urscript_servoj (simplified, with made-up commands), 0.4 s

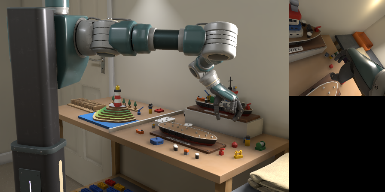R joints 72 92 -93 111 47 -84 116, 378 -525 910, 0 0 -100, 6 -100 0, 44, tips 15 17 124, 24 77 125, 6 77 125, -10 41 66, -21 39 60. Torso joints 722. Base. Camera -962 -595 1279, 94 28 -21, 29 -96 0
servoj([1.2564, 1.6050, -1.6287, 1.9454, 0.8199, -1.4651, 2.0164])
rq_move(137)
set_thumb([0.015, 0.017, 0.124])
set_index([0.024, 0.077, 0.125])
set_middle([0.006, 0.077, 0.125])
set_ring([-0.010, 0.041, 0.066])
set_little([-0.021, 0.039, 0.060])
set_torso([0.722])
set_base([0.000, 0.000, 0.0000])

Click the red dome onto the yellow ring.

servoj([1.1998, 1.5521, -1.6593, 1.7775, 0.8962, -1.4836, 2.2047])
rq_move(136)
set_base([0.000, 0.000, 0.0002])
